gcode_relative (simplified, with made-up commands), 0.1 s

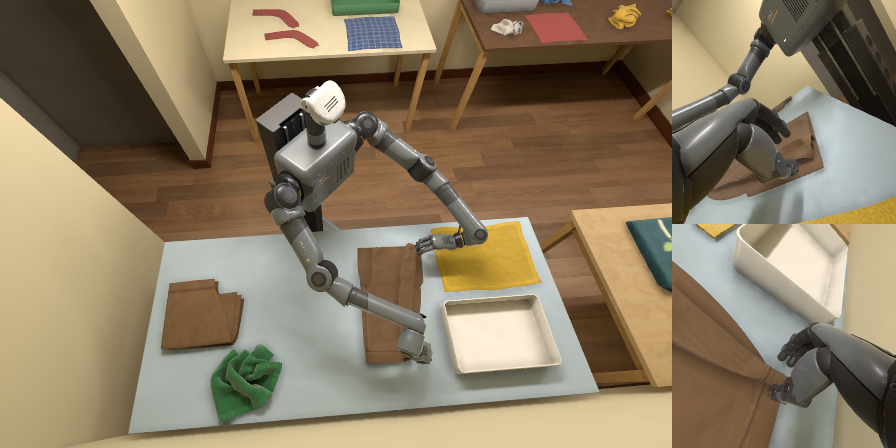R 724 -253 51, -20 -20 -96, 79 55 -28, 39, tips 17 19 123, 26 74 125, 6 75 125, -15 75 121. L 524 125 57, -38 -39 -84, 55 63 -55, 37, tips 17 -20 124, 26 -73 125, 6 -73 125, -15 -74 121. Base. Camera 606 -540 1329, -31 35 -88, 76 65 0

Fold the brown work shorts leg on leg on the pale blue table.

T1 G91 G1 X0.1 Y0.1 Z3.7 A1.0 B-0.9 C-0.5 S43.6
T1 M100 (index) 0.1 1.0 0.0
T2 G91 G1 X2.6 Y1.3 Z4.3 A1.3 B-0.9 C0.4 S41.0
T2 M100 (thumb) -0.1 1.8 0.0
